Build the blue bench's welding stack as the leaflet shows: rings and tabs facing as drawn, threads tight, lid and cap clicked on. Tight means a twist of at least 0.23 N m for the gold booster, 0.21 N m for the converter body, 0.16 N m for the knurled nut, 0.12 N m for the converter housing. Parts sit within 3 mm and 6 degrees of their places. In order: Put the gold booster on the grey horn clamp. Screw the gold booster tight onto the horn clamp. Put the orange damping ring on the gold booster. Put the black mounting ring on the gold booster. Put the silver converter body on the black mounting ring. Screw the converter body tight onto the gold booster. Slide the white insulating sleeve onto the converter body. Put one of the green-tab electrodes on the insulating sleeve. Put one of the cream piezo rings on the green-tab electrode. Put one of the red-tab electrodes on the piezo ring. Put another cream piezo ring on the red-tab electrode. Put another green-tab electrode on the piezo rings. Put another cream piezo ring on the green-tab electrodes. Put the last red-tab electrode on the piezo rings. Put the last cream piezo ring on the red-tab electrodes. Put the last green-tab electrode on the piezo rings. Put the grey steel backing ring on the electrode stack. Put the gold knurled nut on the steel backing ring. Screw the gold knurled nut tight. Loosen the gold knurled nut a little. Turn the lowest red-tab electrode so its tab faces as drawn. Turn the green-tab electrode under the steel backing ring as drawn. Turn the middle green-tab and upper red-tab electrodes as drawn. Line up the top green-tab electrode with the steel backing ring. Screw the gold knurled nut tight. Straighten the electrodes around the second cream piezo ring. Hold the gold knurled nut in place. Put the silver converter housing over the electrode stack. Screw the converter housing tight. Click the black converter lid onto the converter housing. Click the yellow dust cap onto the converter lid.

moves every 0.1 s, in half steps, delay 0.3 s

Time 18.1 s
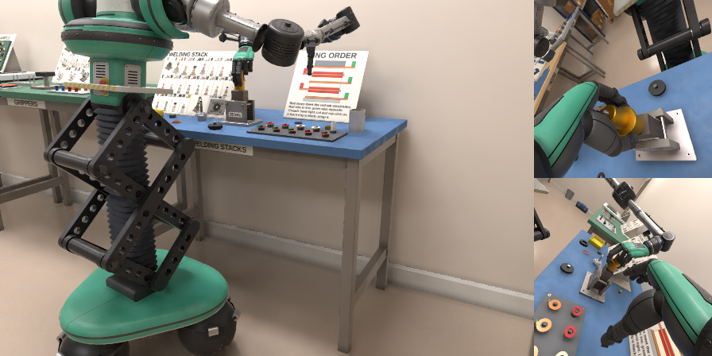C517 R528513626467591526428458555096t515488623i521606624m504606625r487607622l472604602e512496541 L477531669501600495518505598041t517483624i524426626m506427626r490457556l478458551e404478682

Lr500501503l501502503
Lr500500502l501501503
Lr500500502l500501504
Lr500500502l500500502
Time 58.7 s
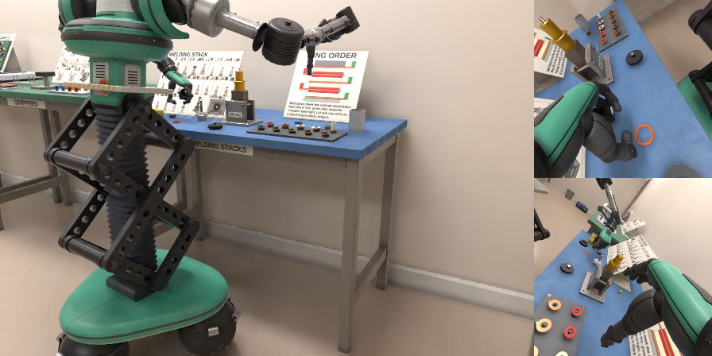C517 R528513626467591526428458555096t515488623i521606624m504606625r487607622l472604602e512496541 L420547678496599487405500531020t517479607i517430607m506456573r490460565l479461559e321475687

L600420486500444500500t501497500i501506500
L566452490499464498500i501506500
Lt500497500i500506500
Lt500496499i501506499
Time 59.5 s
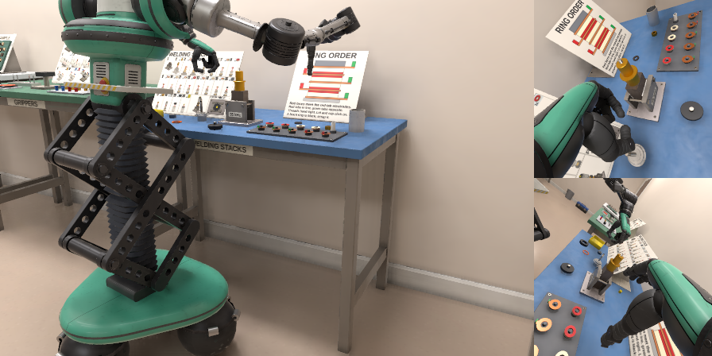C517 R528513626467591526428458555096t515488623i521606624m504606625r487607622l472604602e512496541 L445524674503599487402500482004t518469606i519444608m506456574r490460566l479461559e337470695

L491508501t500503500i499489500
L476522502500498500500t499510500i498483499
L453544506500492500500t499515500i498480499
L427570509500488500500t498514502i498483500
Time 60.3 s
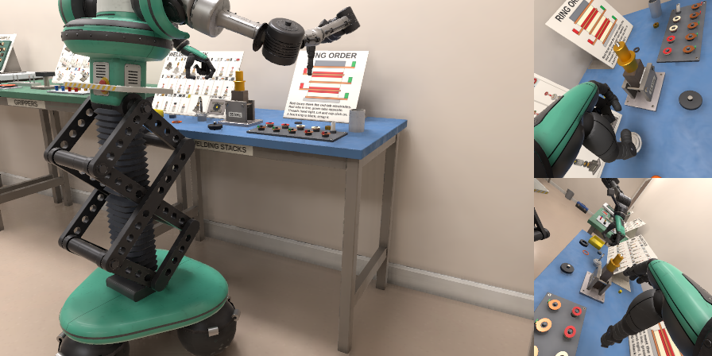C517 R528513626467591526428458555096t515488623i521606624m504606625r487607622l472604602e512496541 L436532676503599487403500478022t516479607i517426607m506456574r490460566l479461559e328473691

L438590508500486500500
L462566506500492500500
L482540501500496500500
hold
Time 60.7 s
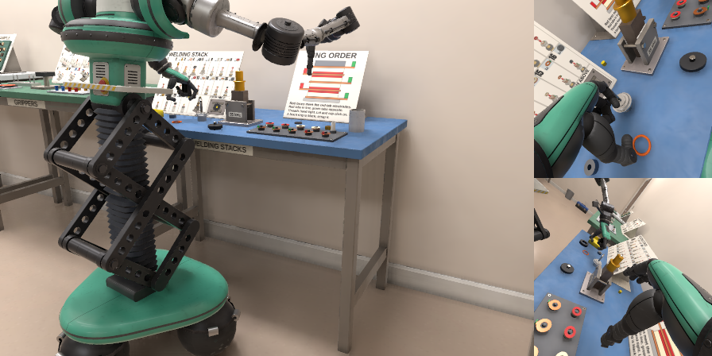C517 R528513626467591526428458555096t515488623i521606624m504606625r487607622l472604602e512496541 L418553678505599487406501465030t515484607i516422608m506456574r490460566l479461559e313476682

L500504500
hold
hold
hold
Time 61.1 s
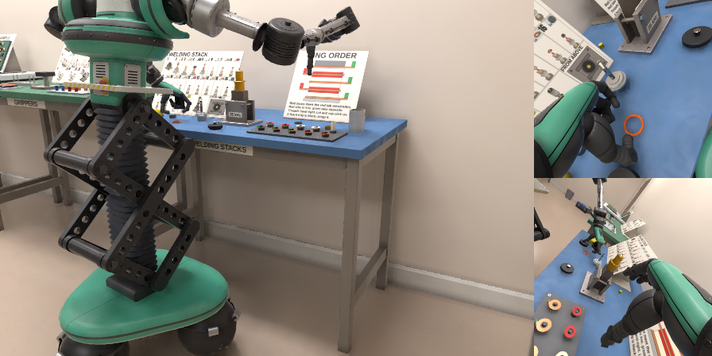C517 R528513626467591526428458555096t515488623i521606624m504606625r487607622l472604602e512496541 L412563679506599487408501461030t516484607i516422608m506456574r490460566l479461559e311478680

L501508497t500498499i500502500
L502520496t499500500i500501500m500500499
L501534497t500499499i500502500m500501500
L499540498i500501500m500501500
L500534500m500500501
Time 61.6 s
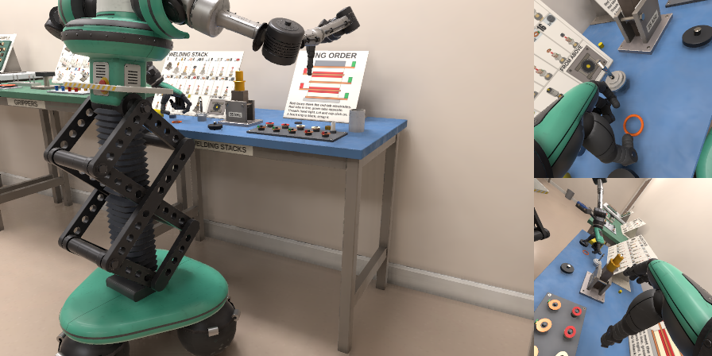C517 R528513626467591526428458555096t515488623i521606624m504606625r487607622l472604602e512496541 L413565679506599488408501461029t516483607i516423608m506456574r490460566l479461559e312479681

L500522500t500497500i500503500e514506508
L500510500t501495500i501505500
Lt501495500i501505500
Li500505500
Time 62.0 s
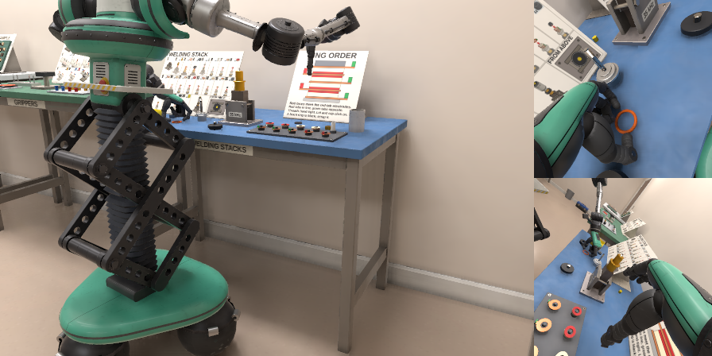C517 R528513626467591526428458555096t515488623i521606624m504606625r487607622l472604602e512496541 L413571678506599487408501461027t516483606i516424608m506457575r490460566l479461559e314481682

Lt500500501i500501500m500500499
Lt499502500
Lt499501500m500500498r500500499l500500499
Lt500499500i500501500
Lr500500499
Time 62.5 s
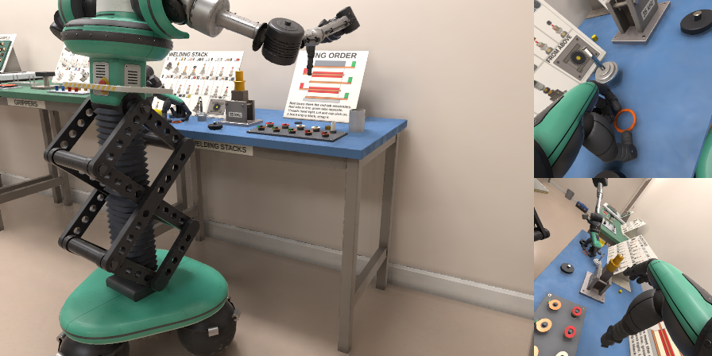C517 R528513626467591526428458555096t515488623i521606624m504606625r487607622l472604602e512496541 L413572678506599488408501461022t517480606i517429608m506456574r490460566l479461559e315481683

hold
hold
L498502501
L498500501
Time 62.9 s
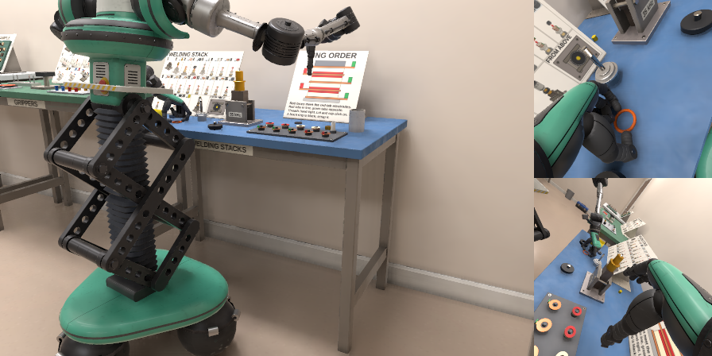C517 R528513626467591526428458555096t515488623i521606624m504606625r487607622l472604602e512496541 L413572678506599488408501461021t517479606i517429608m506456573r490460565l479461559e315481683

hold
hold
hold
Li500501500
hold
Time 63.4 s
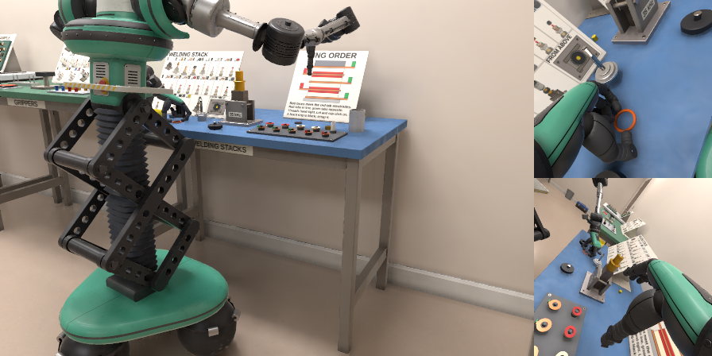C517 R528513626467591526428458555096t515488623i521606624m504606625r487607622l472604602e512496541 L413572678506599488408501461021t517479606i517430608m506456573r490460565l479461559e315481683

hold
L500490500i500501500
L500478500
L505448501
L512420505501498502500i500501500
L529394511501496502500
L550384515500496500500
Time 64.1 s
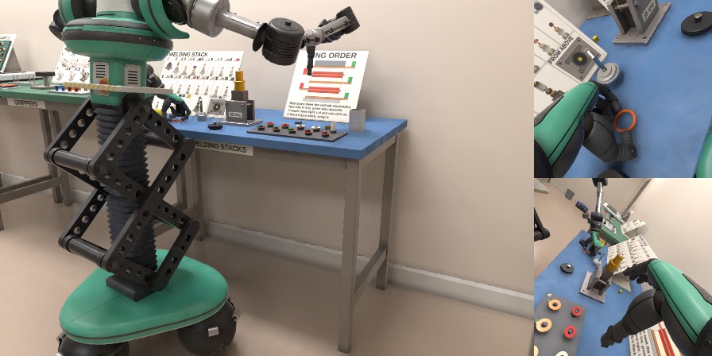C517 R528513626467591526428458555096t515488623i521606624m504606625r487607622l472604602e512496541 L413569679506599488408500461021t517479606i517430608m506456573r490460565l479461559e313479682

L570386518500494500500
L585394516500492500500
L597402512500492500500t499499500i500501499e586480554
L604408505500492500500e603476554
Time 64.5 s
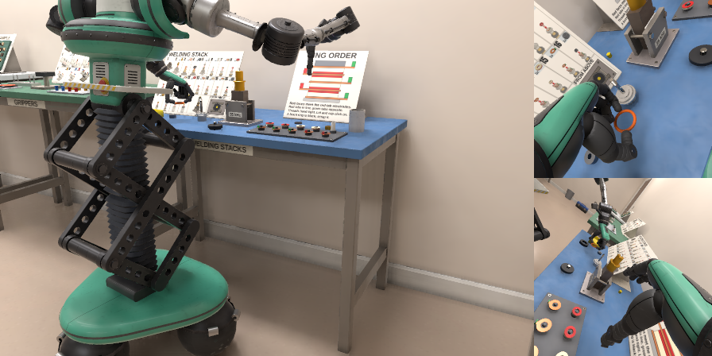C517 R528513626467591526428458555096t515488623i521606624m504606625r487607622l472604602e512496541 L420547681506599488409501458021t517479606i517430608m506456573r490460565l479461559e315475684

L611416496500490500500e616476549
L616424485500490500500i500501500
L619434474500490500500
L617444463502492499500
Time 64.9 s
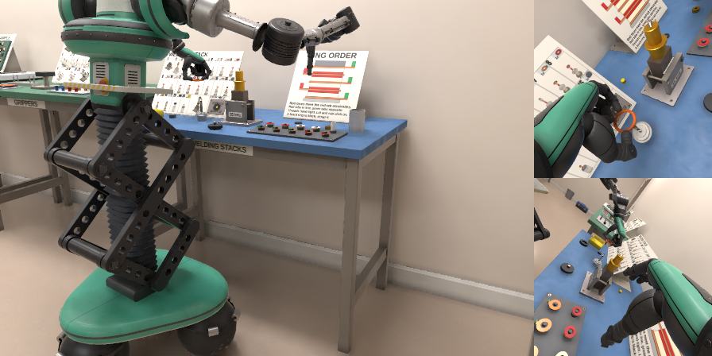C517 R528513626467591526428458555096t515488623i521606624m504606625r487607622l472604602e512495541 L440527683507599488412500453020t516478606i517430607m506456573r490460565l479461559e335471694

L611462453501492497500e628480503
L597484449501494497500t501500500e613486493
L565510460
L531526478
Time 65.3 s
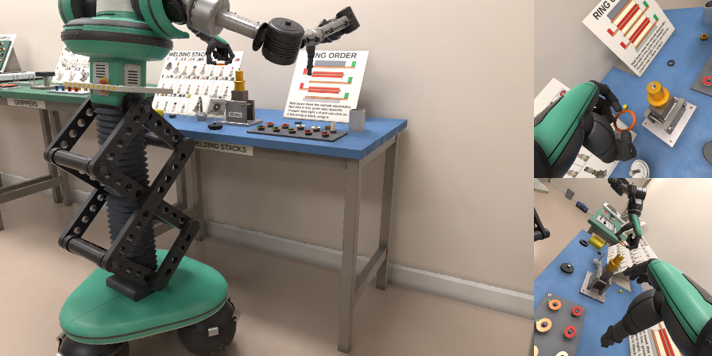C517 R528513626467591526428458555096t515488623i521606624m504606625r487607622l472604602e512495541 L462515678507599488415500448020t516478606i517431608m506456573r490460565l479461559e356468698

L508522493
L500508500
hold
hold
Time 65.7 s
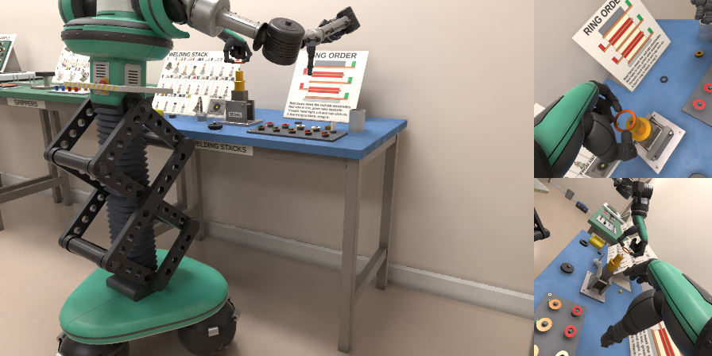C517 R528513626467591526428458555096t515488623i521606624m504606625r487607622l472604602e512495541 L477516670508599489416500445020t517479607i517431608m506456573r490460565l479461559e373468697

L501510497
L501522497498500501500
L500526500
L498522501
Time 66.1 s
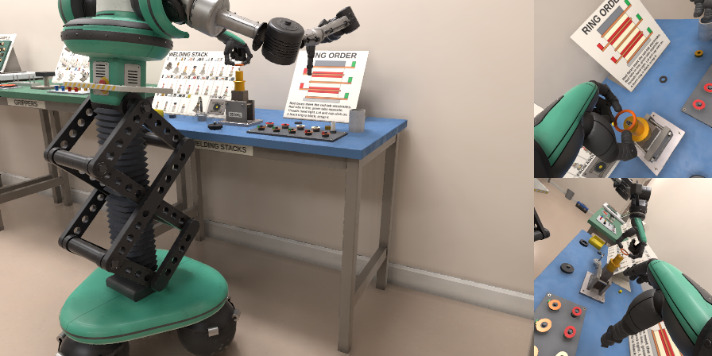C517 R528513626467591526428458555096t515488623i521606624m504606625r487607622l472604602e512495541 L477517670509599489416501445020t517479607i517431608m506456573r490460565l479461559e373468697

L500514500
L500510500i500499500
L500508500t500501500
L500510500i500499500
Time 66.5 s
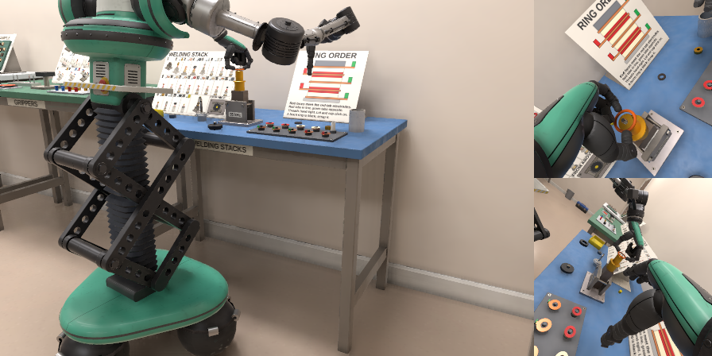C517 R528513626467591526428458555096t515488623i521606624m504606625r487607622l472604602e512495541 L477522670508599488416500446020t517479607i517430608m506456573r490460565l479461559e373471697

L500510500
L500510500
L500506500t500501500
hold
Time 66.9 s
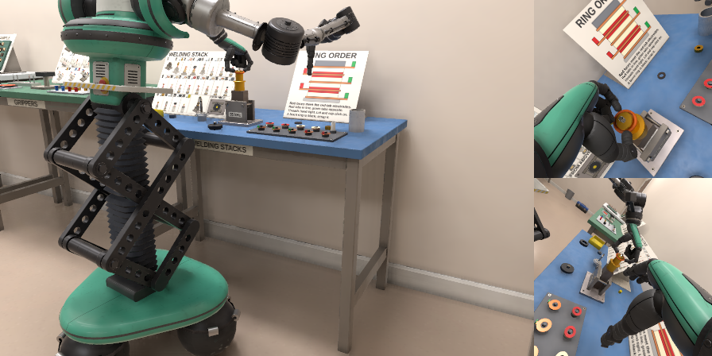C517 R528513626467591526428458555096t515488623i521606624m504606625r487607622l472604602e512495541 L477524670508599488416500445022t517480607i517429608m506456573r490460565l479461559e373472696

hold
Lt498506502i499493500
Lt498507503i499491500m500500501r500500501l500500501
L499500498t498506502i499494499
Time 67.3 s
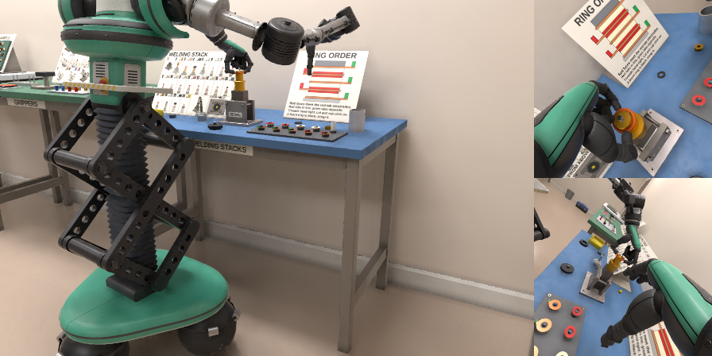C517 R528513626467591526428458555096t515488623i521606624m504606625r487607622l472604602e512495541 L477525670508599488416500446023t517481606i517429608m506456573r490460565l479461559e373472696

Lt500500499i500499500m500500501
Lt501498498
hold
hold
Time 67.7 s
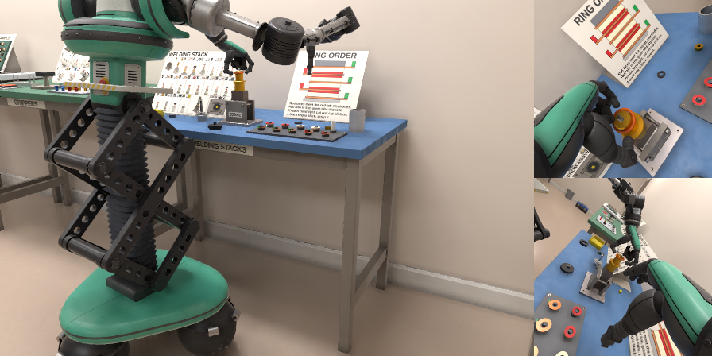C517 R528513626467591526428458555096t515488623i521606624m504606625r487607622l472604602e512495541 L477525670508599488416500446034t515487609i516421607m506456574r490460566l478461559e374472696

L500480500t500499500
L500460500e503476501
L500448500
L500454500
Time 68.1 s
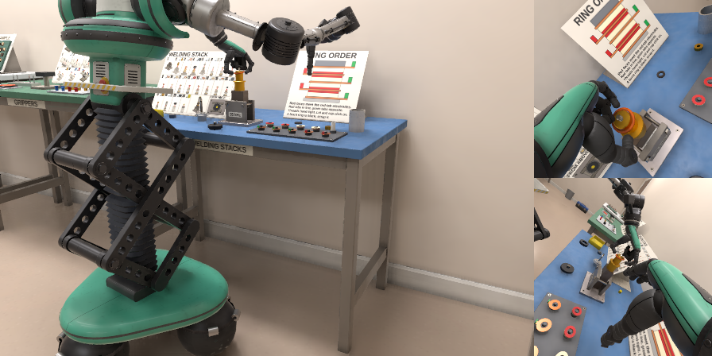C517 R528513626467591526428458555096t515488623i521606624m504606625r487607622l472604602e512495541 L477525670508599488416500445031t516485607i516422608m506456574r490460566l478461559e373472696

L500470500
L500488500
hold
hold
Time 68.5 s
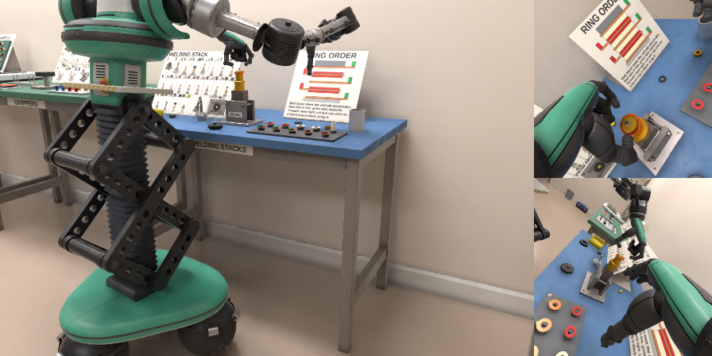C517 R528513626467591526428458555096t515488623i521606624m504606625r487607622l472604602e513496541 L477515670508599488416500445030t516484607i516422608m506456574r490460566l478461559e373467697

hold
Lt501502504i500497506m500500505
Lt502509512i501488514m499495523
Lt501518515i502479515m498472543
Lt498523510i504478508m499448542
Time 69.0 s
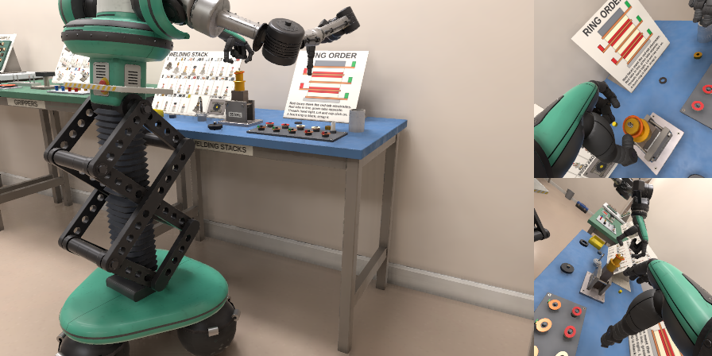C517 R528513626467591526428458555096t515488623i521606624m504606625r487607622l472604602e513496541 L477515670508599488416500446031t516485608i516421610m506457575r490460566l478461559e373467697

Lt498518504i506490503m500446525
Lt500508501i506498501m502468506
Lt499503500i504499500m502485500
hold
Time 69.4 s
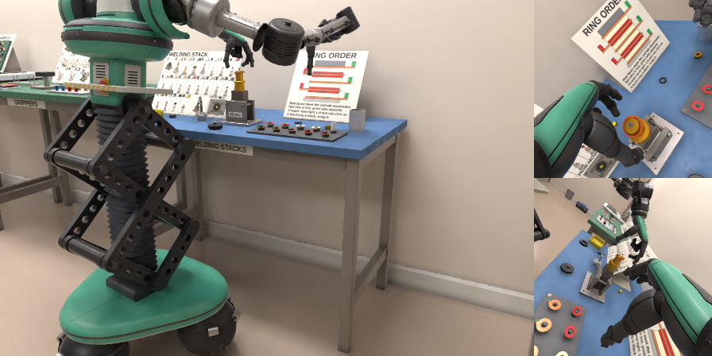C517 R528513626467591526428458555096t515488623i521606624m504606625r487607622l472604602e513496541 L477515670508599488416500446084t516506623i519396624m504418623r490460566l478461559e373467697

L500500500501500502500t499497501i500503501m500503500
L501502497507498505500t500491501i500510501m500511500
L501506495514498508500t500487501i500514501m500512500
L500506493517498509500t500488500i500510499m500512500
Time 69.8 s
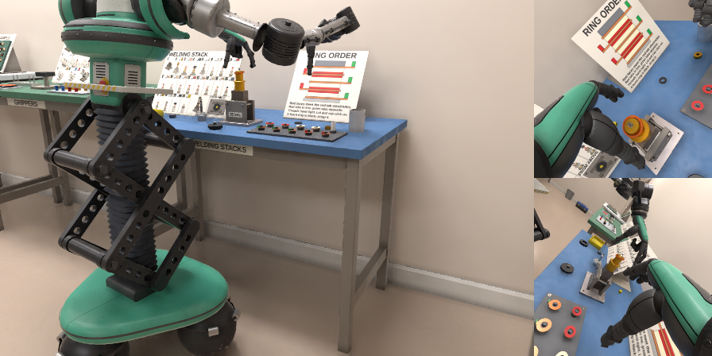C517 R528513626467591526428458555096t515488623i521606624m504606625r487607622l472604602e513496541 L477515670508599488416500446096t515511623i524396625m506396625r490460566l478461559e374467697

L500506493517498509500t500490500i500509500m500512500
L500506496510500506500t500488500i500511500m500512500
Lt500488500i500512500m500512500
L498502501t500489500i500511500m500512500
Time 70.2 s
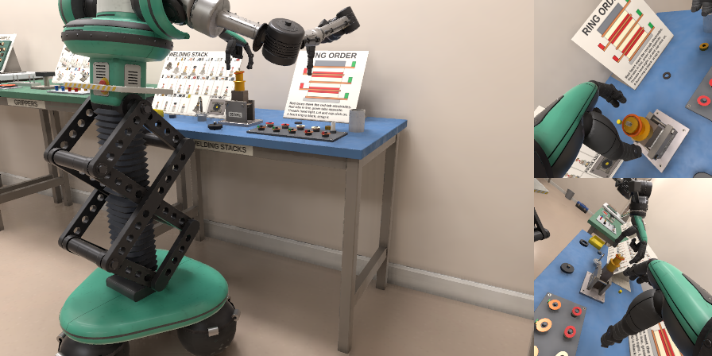C517 R528513626467591526428458555096t515488623i521606624m504606625r487607622l472604602e513496541 L477516669502600498417501444069t515496625i524411625m506412625r490460566l478461559e379465695

Lt500490500i500511500m500511500
Lt500491500i500506500m500505500
Lt500497500i500505500m500503500
Lt500497500
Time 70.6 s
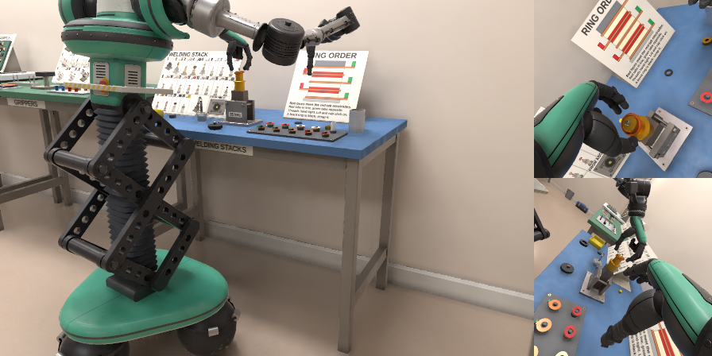C517 R528513626467591526428458555096t515488623i521606624m504606625r487607622l472604602e513496541 L477517669501600500417501444040t515482625i524426626m506428626r490460566l478461559e380465695

L500502500t500497499i500504499m500503499
L500506500t500498500i500500499m500501500
L500512500i500499500
L500518500
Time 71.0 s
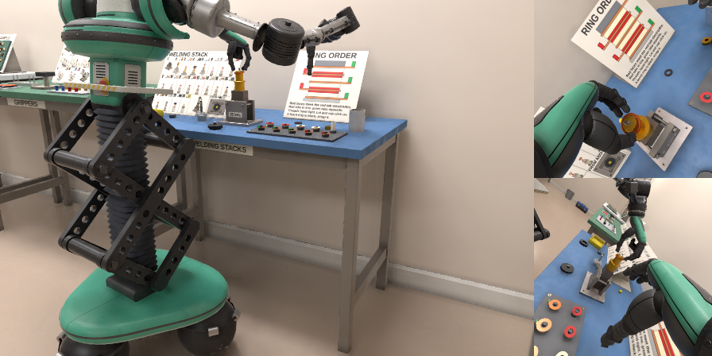C517 R528513626467591526428458555096t515488623i521606624m504606625r487607622l472604602e513496541 L477517669501600500417501445031t515477625i524431626m506430626r490460566l478461559e380465695

L500524500
L499528498e502506499
L499528498
L500520500
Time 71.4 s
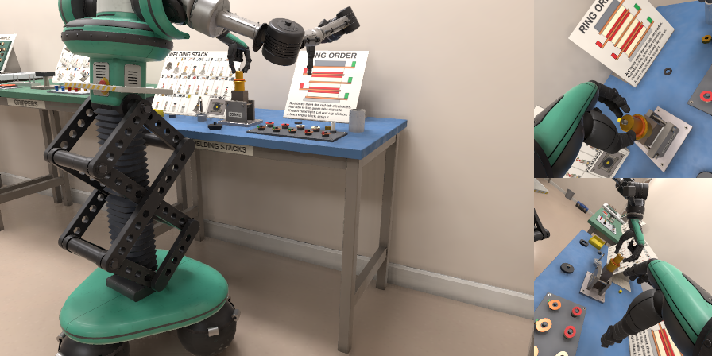C517 R528513626467591526428458555096t515488623i521606624m504606625r487607622l472604602e513496541 L477520669501600500417501445030t515476625i524431625m506431626r490460566l478461559e380467695

L498514501
L498506501
Lm500499500
hold
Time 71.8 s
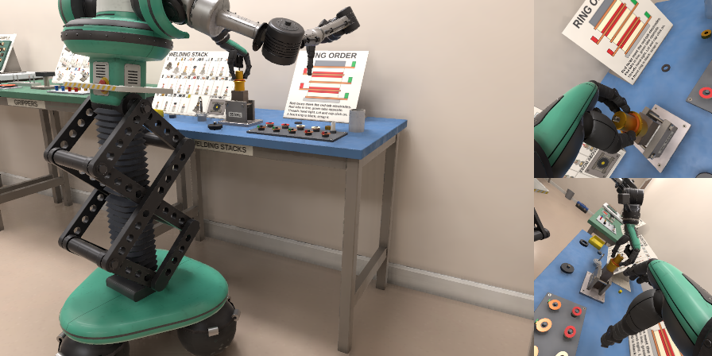C517 R528513626467591526428458555096t515488623i521606624m504606625r487607622l472604602e512495541 L477525669501600500417501445029t515476625i524431625m506432625r490460566l478461559e380468695

hold
L500484500m500498501
L498462501t500503500i500498500m500496502
L491436508t500508500i500492500m500491501
L473428513500502500500t500513500i500487500m500487500
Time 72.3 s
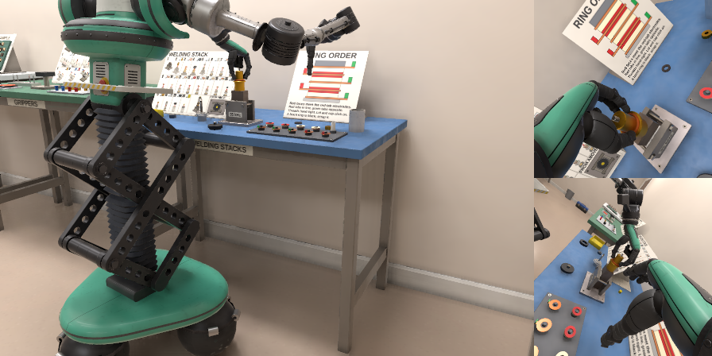C517 R528513626467591526428458555096t515488623i521606624m504606625r487607622l472604602e512495541 L477524669501600500417501445030t515476625i524431625m506431625r490460566l478461559e380468695

L436444530501510502500t500516500i500484500m500485499e426474515
L401476545501520502500t500516500i500485500m500486500e376490518
L378508549498532501500m500491500e344510509
L371526544498540501500e334524491
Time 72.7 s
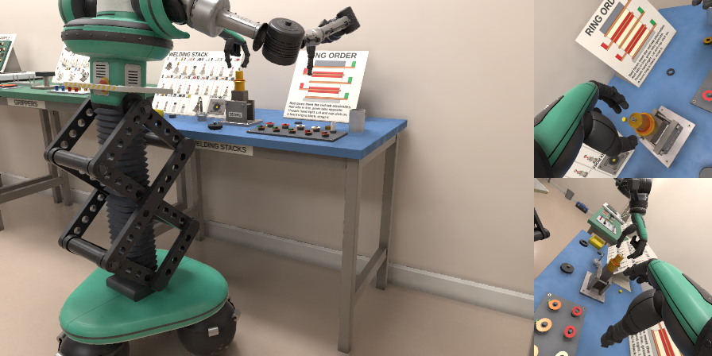C517 R528513626467591526428458555096t515488623i521606624m504606625r487607622l472604602e512496541 L471512672501600501415501447056t515488625i524417626m506417626r490460566l478461559e372463697

L370544535498544501500e335528473
L374552526498548501500
L376562518498552501500
L378568512499554503500
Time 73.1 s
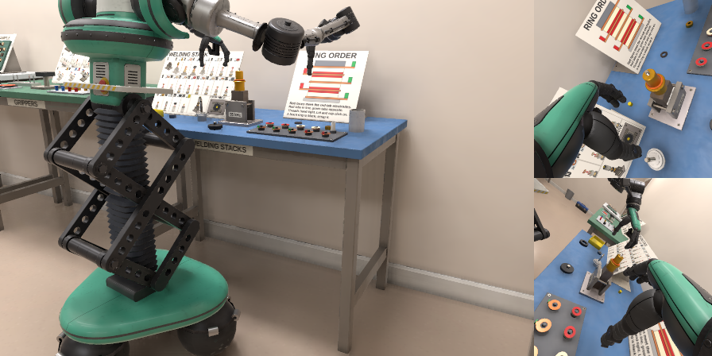C517 R528513626467591526428458555096t515488623i521606624m504606625r487607622l472604602e512496541 L445516681501600501405501470076t515499625i524408626m506408626r490460566l478461559e339466696

L379572507498552501500
L381576501498550501500
L385582497500548500500
L389586492500546500500
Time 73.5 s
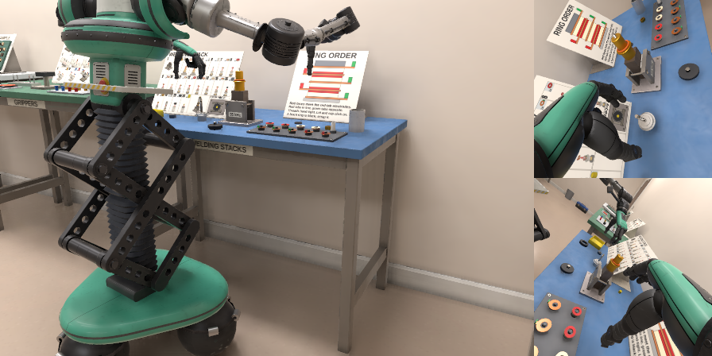C517 R528513626467591526428458555096t515488623i521606624m504606625r487607622l472604602e513496541 L423527684500600501400500502076t515499625i524408626m506408626r490460566l478461559e318470686

L401588488498538501500
L413586485498530501500
L439568486499518503500
L466546492501510502500
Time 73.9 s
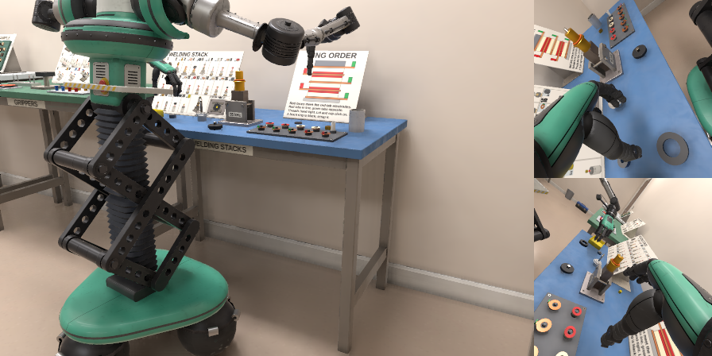C517 R528513626467591526428458555096t515488623i521606624m504606625r487607622l472604602e513496541 L398546682501600501407500537076t515499625i524408626m506408626r490460566l478461559e301471670

L488524495
hold
hold
hold
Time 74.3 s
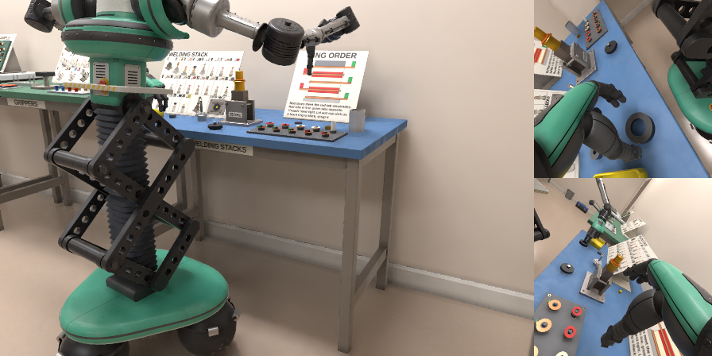C517 R528513626467591526428458555096t515488623i521606624m504606625r487607622l472604602e512496541 L389557680500600501411500545076t515499625i524408626m506408626r490460566l478461559e300471668

L498508501t500497500i500504500m500505500
L498520501
L500536500t500497500i500504500
L500542500t500497500
L500536500m500502499
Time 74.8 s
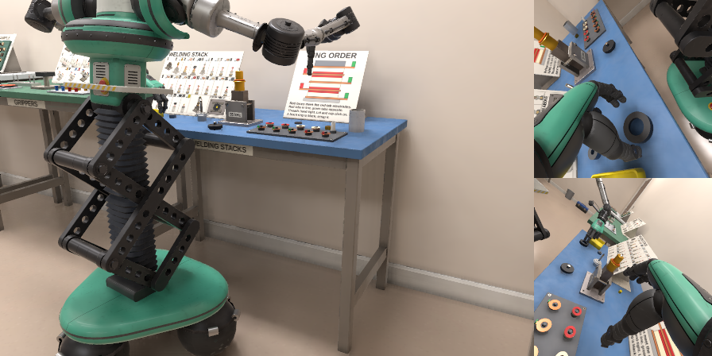C517 R528513626467591526428458555096t515488623i521606624m504606625r487607622l472604602e513496541 L389558681500600501411499545072t515498625i524410626m506411626r490460566l478461559e300471669

L500522500t500500499i500501500m500502500
L500510500t500497500i500504500m500505500
Lt500496500i500504500m500505500
L500500500t500494500i500504500m500505500
